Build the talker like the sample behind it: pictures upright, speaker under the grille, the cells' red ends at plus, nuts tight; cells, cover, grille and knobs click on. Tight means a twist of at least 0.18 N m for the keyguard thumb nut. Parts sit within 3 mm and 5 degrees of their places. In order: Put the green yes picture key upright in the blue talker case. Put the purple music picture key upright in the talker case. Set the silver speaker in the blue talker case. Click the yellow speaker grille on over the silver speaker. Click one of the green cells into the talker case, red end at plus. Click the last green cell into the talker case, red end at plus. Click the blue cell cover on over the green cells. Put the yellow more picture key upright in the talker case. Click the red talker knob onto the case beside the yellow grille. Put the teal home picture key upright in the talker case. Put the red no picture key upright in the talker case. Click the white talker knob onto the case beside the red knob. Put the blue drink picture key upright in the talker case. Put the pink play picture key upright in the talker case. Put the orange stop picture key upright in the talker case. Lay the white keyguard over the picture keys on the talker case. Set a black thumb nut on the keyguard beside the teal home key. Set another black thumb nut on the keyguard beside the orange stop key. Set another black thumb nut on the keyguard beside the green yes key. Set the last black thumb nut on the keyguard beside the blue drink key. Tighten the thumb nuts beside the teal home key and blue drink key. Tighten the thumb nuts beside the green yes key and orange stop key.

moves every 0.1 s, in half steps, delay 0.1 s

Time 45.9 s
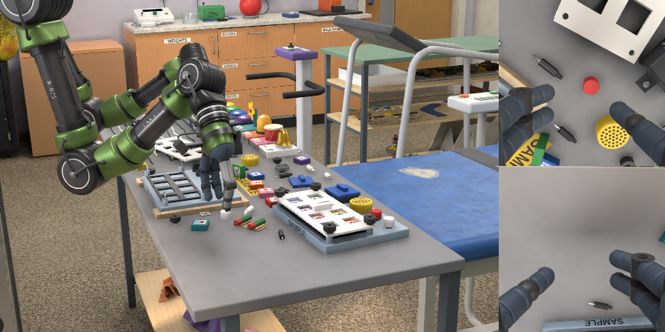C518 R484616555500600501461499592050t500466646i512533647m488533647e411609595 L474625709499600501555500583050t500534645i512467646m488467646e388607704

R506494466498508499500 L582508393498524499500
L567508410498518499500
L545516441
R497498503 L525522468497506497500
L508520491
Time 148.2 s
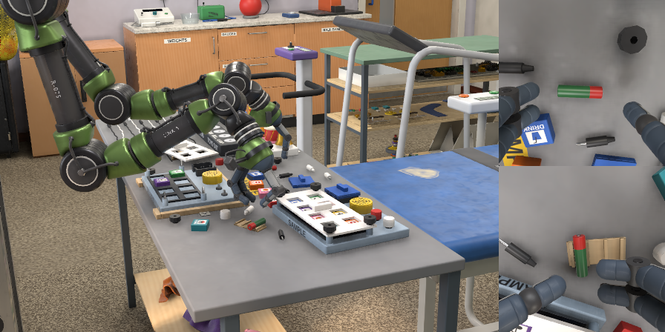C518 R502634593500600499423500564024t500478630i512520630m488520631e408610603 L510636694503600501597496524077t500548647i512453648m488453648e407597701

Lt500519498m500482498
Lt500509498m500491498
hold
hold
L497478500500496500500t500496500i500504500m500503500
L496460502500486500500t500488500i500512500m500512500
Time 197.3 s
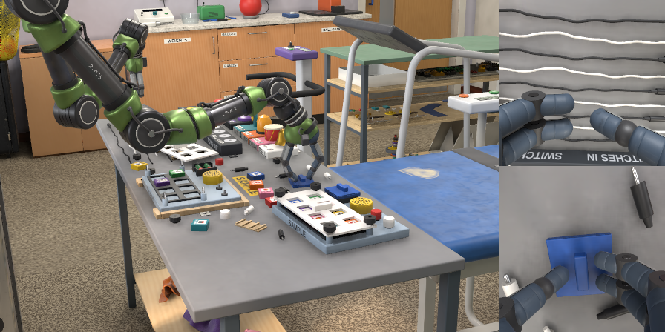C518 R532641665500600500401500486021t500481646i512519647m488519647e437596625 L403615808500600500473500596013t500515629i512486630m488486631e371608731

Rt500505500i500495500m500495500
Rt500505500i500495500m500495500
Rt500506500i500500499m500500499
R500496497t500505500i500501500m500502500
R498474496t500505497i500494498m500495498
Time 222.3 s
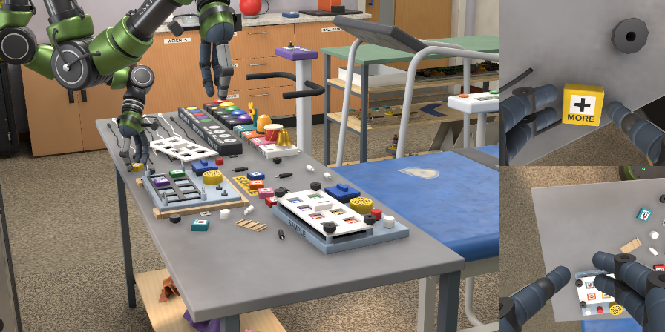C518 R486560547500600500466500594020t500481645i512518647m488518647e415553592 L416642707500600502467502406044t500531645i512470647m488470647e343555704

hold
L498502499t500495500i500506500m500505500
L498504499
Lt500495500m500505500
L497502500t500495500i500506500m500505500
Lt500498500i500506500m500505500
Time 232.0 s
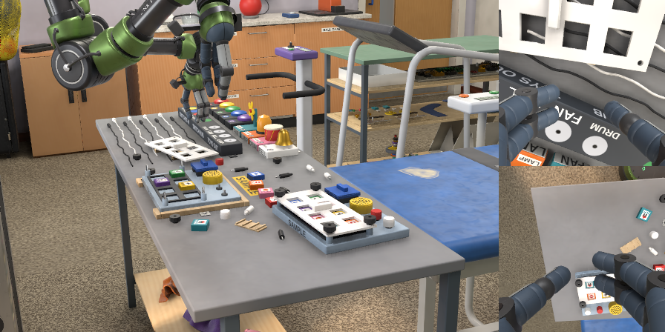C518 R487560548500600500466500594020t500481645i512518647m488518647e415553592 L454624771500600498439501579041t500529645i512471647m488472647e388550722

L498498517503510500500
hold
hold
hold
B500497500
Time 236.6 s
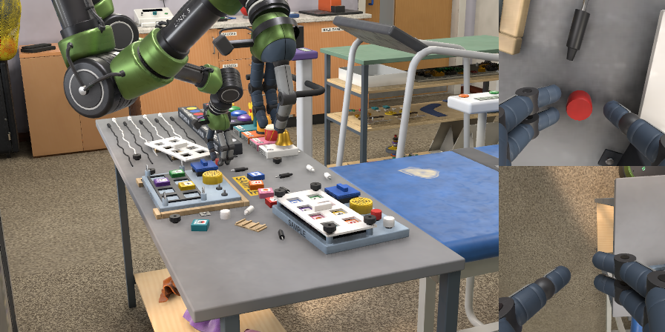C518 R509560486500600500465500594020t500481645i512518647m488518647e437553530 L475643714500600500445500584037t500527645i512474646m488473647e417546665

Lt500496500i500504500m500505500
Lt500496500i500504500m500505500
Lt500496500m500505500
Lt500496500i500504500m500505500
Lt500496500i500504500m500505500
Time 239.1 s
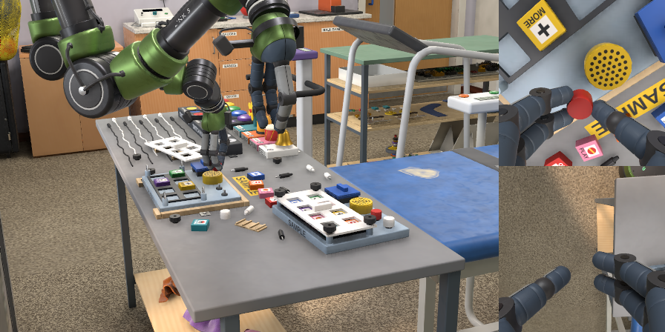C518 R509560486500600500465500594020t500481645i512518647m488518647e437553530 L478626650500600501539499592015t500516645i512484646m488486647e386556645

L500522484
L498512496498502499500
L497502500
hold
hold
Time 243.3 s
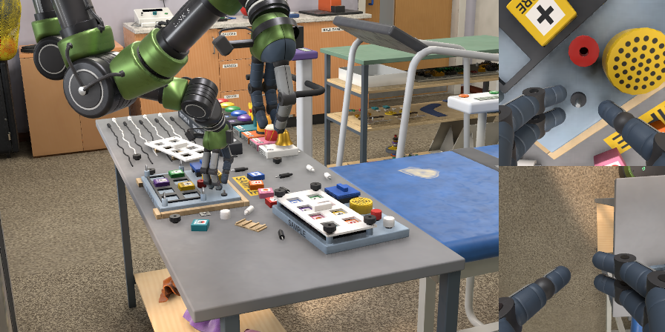C518 R509560486500600500465500594020t500481645i512518647m488518647e437553530 L479636645500600500545500589031t500525646i512477647m488477647e389556644

L492460503500484500500
L479460509500458500500
L467474514500430500500
L457488519500408500500
L456496520500402500500
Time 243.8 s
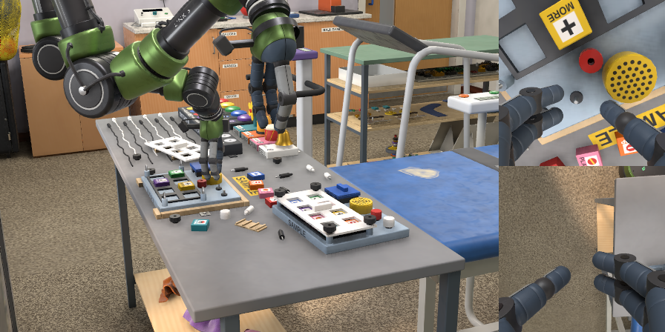C518 R510560486500600500465500594020t500481645i512518647m488518647e437553530 L476630646500600500525500597033t500526646i512475647m488476647e388556644

L460500518500408503500
L464502517500420503500
L473504513500440503500
L478508510500458500500
L488506505500476500500
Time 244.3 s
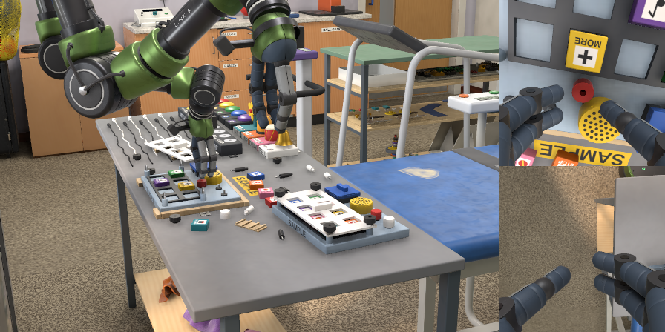C518 R510560486500600500465500594020t500481645i512518647m488518647e437553530 L468630650500600500457500590033t500526646i512475647m488476647e391555644

L493504502
hold
hold
hold
L497506500497502497500t500497499i500502499m500502499
L497514500494502498500t500493498i500505499m500505499
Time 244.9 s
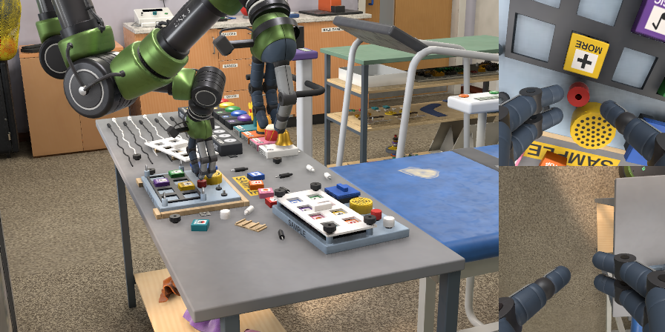C518 R510560486500600500465500594020t500481645i512518647m488518647e437553530 L467631651500600500451500587033t500526646i512475647m488476647e392555644

L496522502493504496500t500497500i500502500m500502500
L496522502t500501501m500500501
L496520502t500503501
L497516500i500499500m500499500
L497512500
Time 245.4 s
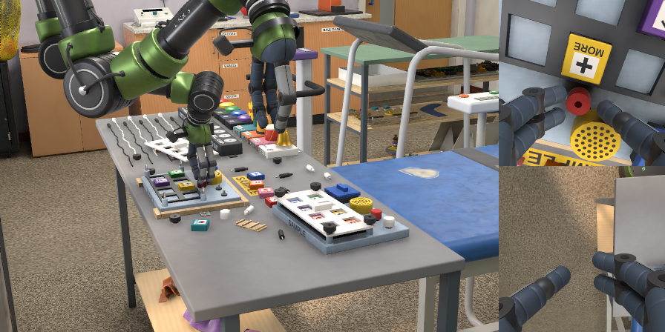C518 R510560486500600500465500594020t500481645i512518647m488518647e437553530 L467635650502600496452504588028t500523646i512478646m488477647e391555644

hold
L499502502
hold
hold
L497502500t500495500i500505500m500505500
L497504500
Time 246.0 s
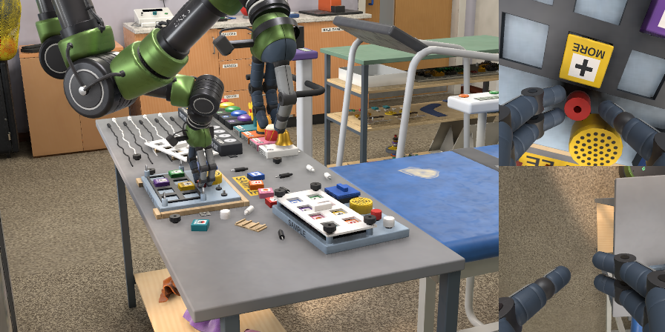C518 R510560486500600500465500594020t500481645i512518647m488518647e437553530 L467637650502600496452504588030t500524646i512477646m488477647e392555644

Lt500495500m500505500
Lt500495500i500505500m500505500
Lt500495500i500505500m500505500
Lt500497500i500505500m500505500
Lt500497499i500501499m500502499
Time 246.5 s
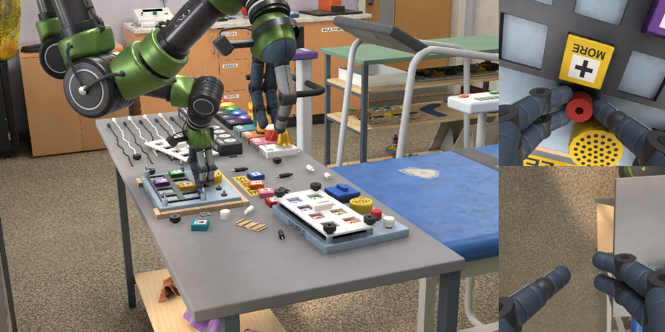C518 R510560486500600500465500594020t500481645i512518647m488518647e437553530 L467637650502600496452504588017t500518646i512483647m488484647e392555644

Lt500494497i500503498m500503498
hold
Lt500494498i500505499m500505499
hold
hold
L499496502
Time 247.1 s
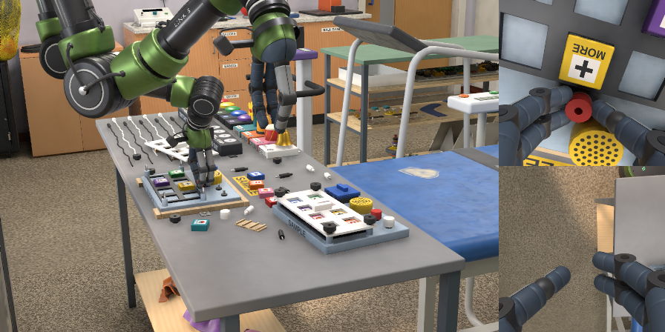C518 R510560486500600500465500594020t500481645i512518647m488518647e437553530 L467638650502600496452504588016t500516645i512483647m488484647e392555644

L499494502
L499488502
L497484500
L497480500
L497482500
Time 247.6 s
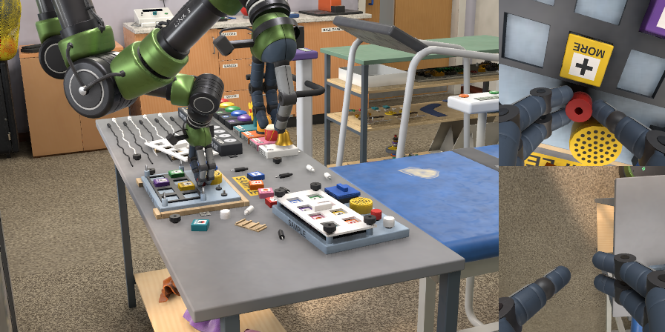C518 R510560486500600500465500594020t500481645i512518647m488518647e437553530 L467636650502600496452504588016t500517645i512483647m488484647e391555644

L497488500
L499494502
hold
hold
L498478496
L500458482502502501500
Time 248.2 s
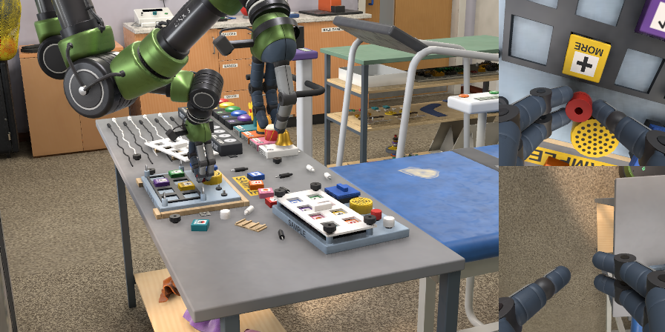C518 R510560486500600500465500594020t500481645i512518647m488518647e437553530 L467634650502600496452504588016t500517645i512483647m488484647e391555644

L503452442503504500500
L506464399504504495500
L512480367496490486500
L518492357487470475500
L525500361477444472500
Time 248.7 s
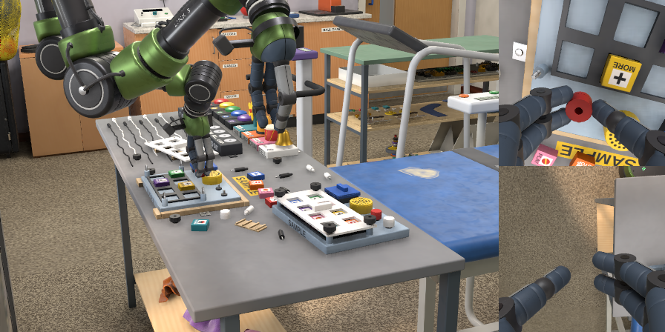C518 R509560486500600500465500594020t500481645i512518647m488518647e437553530 L468626636505600498453504588016t500517645i512483647m488484647e391555642

L526502369471422472500
L524500381469408484500
L518500391473402495500
L510498403478400510500
L502498406484400521500
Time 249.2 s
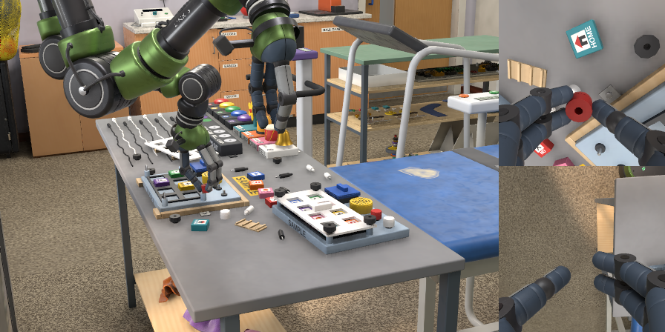C518 R510560486500600500465500594020t500481645i512518647m488518647e437553531 L473626607525596489416527547016t500517645i512483647m488484647e395554638

L494496410491400532500
L488496407496402539500
L493500398498402536500
L501506392496404529500
L505522406497410519500
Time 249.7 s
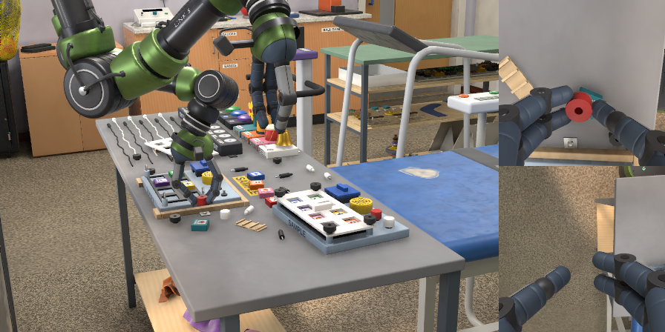C518 R510560486500600500465500594020t500481645i512518647m488518647e437553530 L472626586509600499404508475016t500517645i512483647m488484647e409550630

L503534429496420510500
L503538457498436506500
L501534477497454500500
L499524492492474491500
L497516500489488480500
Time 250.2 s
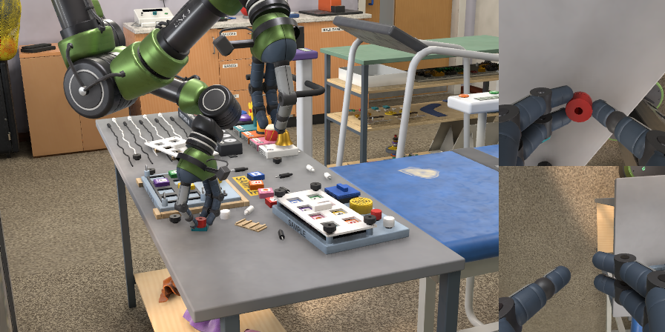C518 R510560486500600500465500594020t500481645i512518647m488518647e437553531 L472633570500600500431500428016t500517645i512483647m488484647e414547624

L495510503486496470500
L493506505485498466500t500495499i500505498m500506498
L492506503483500462500
L495508503483500459500
L495510503480500456500
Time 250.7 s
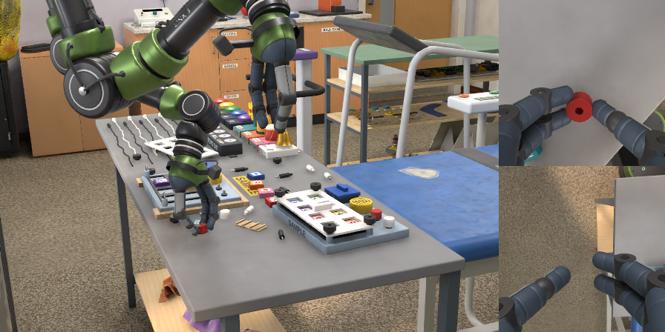C518 R510560486500600500465500594020t500481645i512518647m488518647e437553531 L472635570517598492436505424016t500517646i512484647m488484647e402552632

L495512503478500455500
L493512502480500453500
L493512502480500453500
L493510502480500453500
L493512505480500453500
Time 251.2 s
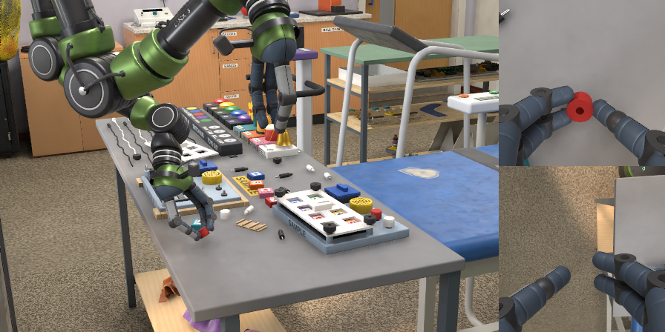C518 R510560486500600500465500594020t500481645i512518647m488518647e437553530 L472638570551583475439514422016t500517646i512484646m488485647e387556640

L495512503480500453500
L495512503480500456500
L495512503483500459500
L495510503483500462500
L496508502486500464500
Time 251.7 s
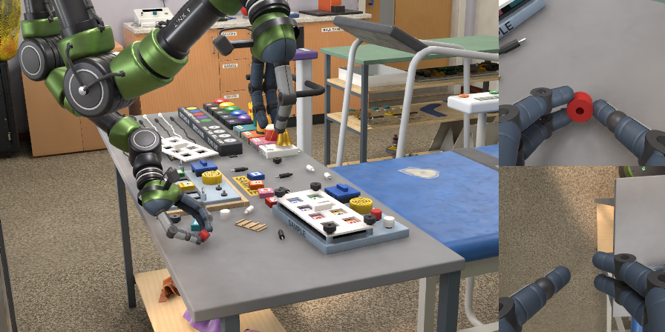C518 R510560486500600500465500594020t500481645i512518647m488518647e438553530 L472640570574557464445521419016t500517646i512484646m488485647e381556644

L497506503488500468500
L499504502491500479500
hold
L499498502498500496500
hold
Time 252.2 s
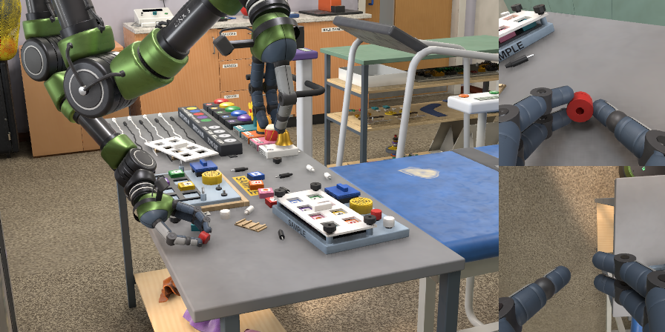C518 R510560486500600500465500594020t500481645i512518647m488518647e438553530 L472641570583538460449524417016t500517646i512484646m488485647e383556643

hold
L497502500
L497508500
L497510500
L500508500
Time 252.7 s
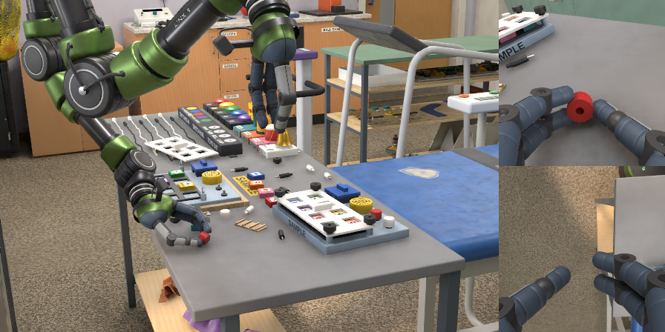C518 R510560486500600500465500594020t500481645i512518647m488518647e437553530 L472642571584537460450524417016t500517646i512484646m488485647e383556642

L499506502
hold
L496502502
hold
hold
Lt500495498i500503499m500504498
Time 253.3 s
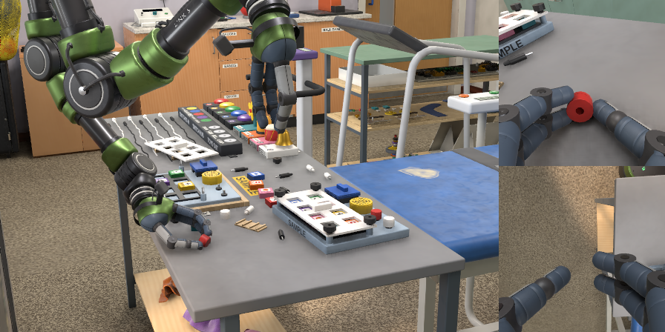C518 R510560486500600500465500594020t500481645i512518647m488518647e437553530 L472643570584537460450524417016t500517646i512484646m488485647e385556641

L496500502t500498500i500501500m500501500
Lt500501500i500499500m500499500
Lt500503500i500498500m500498500
L499498502t500504500i500497500m500497500
L499498502t500504500i500496500m500495500
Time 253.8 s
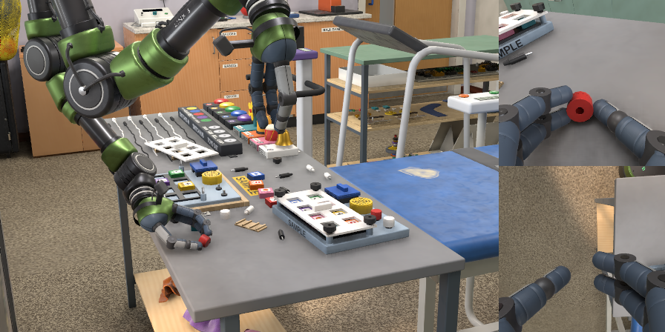C518 R510560486500600500465500594020t500481645i512518647m488518647e437553530 L472643570584537460450524417018t500518646i512483647m488484647e384556641

Lt500504500i500496500m500493500
Lm500496500
Lt500502499i500498500
hold
hold
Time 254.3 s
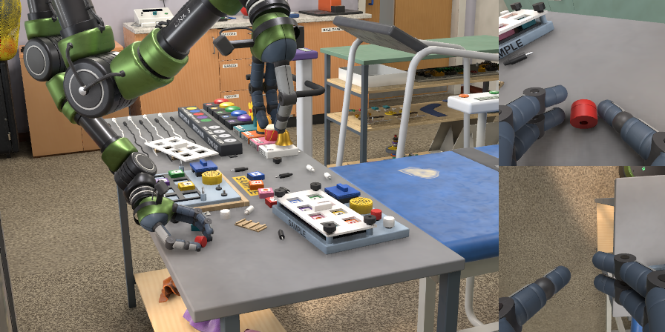C518 R510560486500600500465500594020t500481645i512518647m488518647e438553530 L472643570584537460450524417029t500524646i512478647m488477647e384556642

L497498500502500504500t500502500i500497500m500498500
L497496500504498511500
L498494499507498522500t500502500m500498500
L498494499511496530500
L501492498514494539500
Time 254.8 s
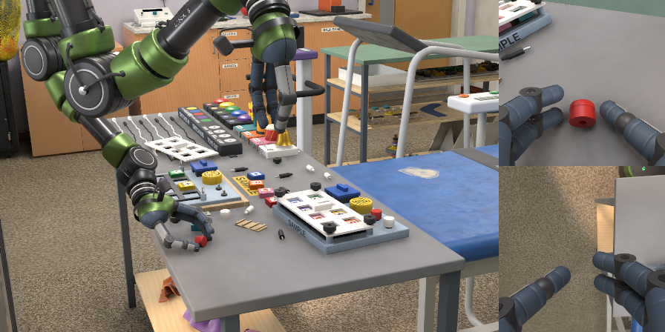C518 R510560486500600500465500594020t500481645i512518647m488518647e438553530 L471643570580546462448522417033t500525645i512475647m488476647e383556643

L501490498516492546500
L503490500519490554500
L502492501521490561500
L503494503525488566500
L504496501525488566500
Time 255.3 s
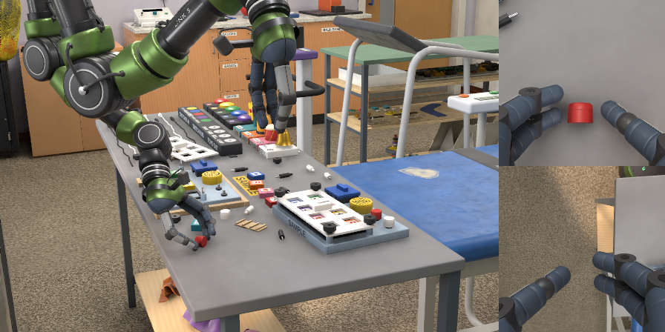C518 R510560486500600500465500594020t500481645i512518647m488518647e438553530 L472642570559577475446514417034t500526645i512475647m488475647e384556642

L506498500524490563500
L503500500523490562500
L503500500521492555500
L503498500518492550500
L501498498516494540500
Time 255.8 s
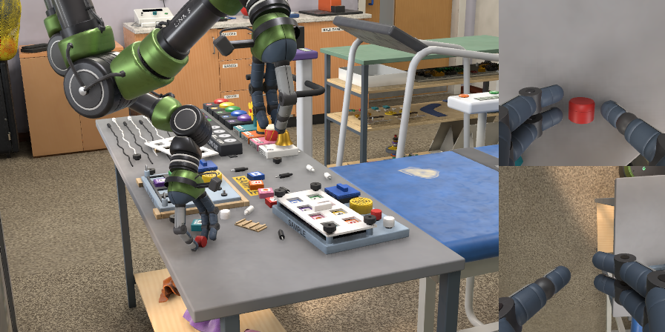C518 R510560486500600500465500594020t500481645i512518647m488518647e437553531 L472643570519598495448505415034t500526645i512475647m488475647e402552631

L501496498511496530500
L498496499507498519500
hold
hold
hold
